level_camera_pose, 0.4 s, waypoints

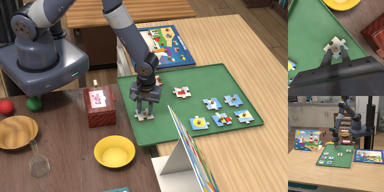R 36 984 1024, 0 100 0, -97 0 23, 30. Base. Camera 1011, 2 66 75, 100 -3 0
R509746506500600500403500523030 B500500500

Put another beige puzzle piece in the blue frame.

R509746506500600500403500523000
